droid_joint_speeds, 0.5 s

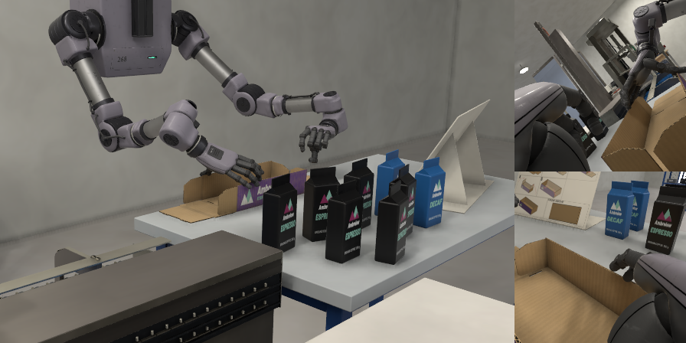R joints 25 -7 89 35 -82 -6, 584 -71 866, -15 53 -83, 92 39 8, 96, tips 15 -38 106, 29 132 105, 5 132 105, -19 133 102, -44 123 84. L joints 39 19 58 91 -85 -80, 627 213 893, 19 -61 -77, -22 73 -64, 33, tips 15 -14 111, 24 -80 112, 5 -43 74, -11 -40 67, -27 -38 60. Torso joints 426. Base. Camera 1880 -1417 1354, -65 72 -24, 74 67 3

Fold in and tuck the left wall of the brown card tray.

[0.00, 0.00, 0.00, 0.00, 0.00, 0.00, 0.00, 0.000, 0.002, 0.000, 0.000, 0.000, 0.000, 0.000, 0.002, 0.001, 0.000, 0.000, 0.000, 0.001, 0.003, -0.002, 0.06, 0.10, -0.14, 0.08, -0.10, -0.08, 0.66, 0.000, 0.000, 0.000, 0.000, 0.000, 0.000, 0.000, 0.000, 0.000, 0.000, 0.000, 0.000, 0.000, 0.000, 0.000, 0.000, 0.000, 0.000, 0.000]
